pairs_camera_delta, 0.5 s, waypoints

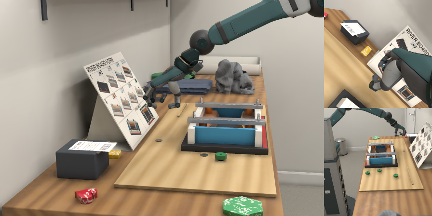R 2 6 1420, -2 97 23, -100 -4 9, 19, tips 17 23 106, 17 71 108, 6 44 74. Base. Camera 462, -1 -97 -23

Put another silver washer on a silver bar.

position x=-11 y=+20 z=+69 rotation rx=+0.2 ry=+4.4 rz=+0.5 grip=+1 thumb thumb_x=+1 thumb_y=+0 thumb_z=+0 index index_x=+0 index_y=+0 index_z=+0 middle middle_x=+0 middle_y=+0 middle_z=-1 | base forward=+0 left=+0 turn_left=+0.0
